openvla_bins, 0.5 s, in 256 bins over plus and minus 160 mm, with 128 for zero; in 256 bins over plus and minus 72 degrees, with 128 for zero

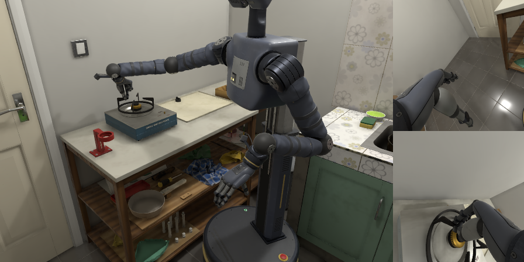R -404 -191 1676, 14 85 51, 3 -52 86, 0, tips 15 39 124, 24 51 126, 7 52 125, -10 43 56, -22 42 51. L 124 229 1031, 2 90 44, 93 -17 32, 96, tips 15 12 123, 21 -106 124, 4 -106 125, -13 -107 122, -28 -104 102. Base. Camera 729, -2 -90 -44

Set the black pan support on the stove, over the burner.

127 138 133 131 131 128 0 128 128 128 128 128 128 128 128 128 128 128 128 128 128 128 128 128 128 128 128 128 255 128 128 128 128 128 128 128 128 128 128 128 128 128 128 128 128 128 128
